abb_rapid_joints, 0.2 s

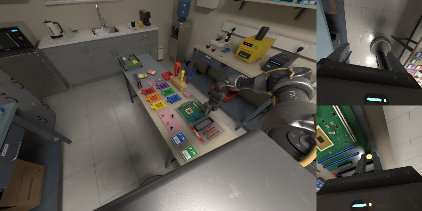R joints 78 69 -111 87 -57 -3 -67, 419 -566 40, 0 -1 -100, -8 -100 1, 20. L joints -30 139 34 103 -72 38 136, 477 416 437, 0 0 -100, 0 -100 0, 110. Torso joints 873. Base. Camera 122 -30 705, 59 -25 -77, -39 -92 0
T_ROB_R: MoveAbsJ [77.9,69.0,-111.3,86.8,-57.2,-3.1,-67.3], vmax, fine, tool0;
T_ROB_R: g_MoveTo 20.1;
T_ROB_L: MoveAbsJ [-29.9,139.0,34.0,102.8,-72.4,38.1,136.1], vmax, fine, tool0;
T_ROB_L: g_MoveTo 110.0;
Set_torso [873.4];
Set_base [0.0,0.0,0.0];

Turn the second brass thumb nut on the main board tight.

T_ROB_R: MoveAbsJ [79.3,68.8,-113.7,86.8,-56.0,-2.2,-95.4], vmax, fine, tool0;
